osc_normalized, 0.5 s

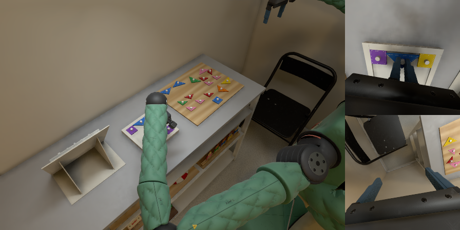R 698 -324 307, 0 0 -100, 0 100 0, 110. L 570 524 45, 0 0 -100, -3 100 0, 11. Camera 5 847 912, 54 -38 -75, -58 -81 -1

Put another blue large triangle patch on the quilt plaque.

[0.000, 0.001, 0.000, 0.000, 0.000, 0.000, -1.00, -0.003, 0.000, -0.050, -0.002, 0.001, -0.014, 0.86]
